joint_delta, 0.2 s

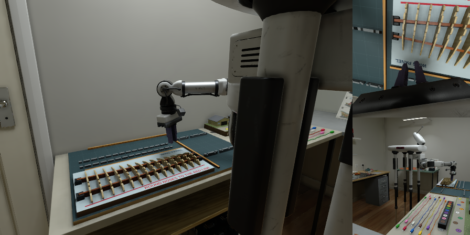R joints 59 98 -88 115 -83 95 34, 676 -38 100, -4 -12 -99, -36 93 -9, 18. Torso joints 644. Base. Camera -5 346 388, 84 -49 -24, -51 -86 0

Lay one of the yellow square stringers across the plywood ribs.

R403507477413455516371530
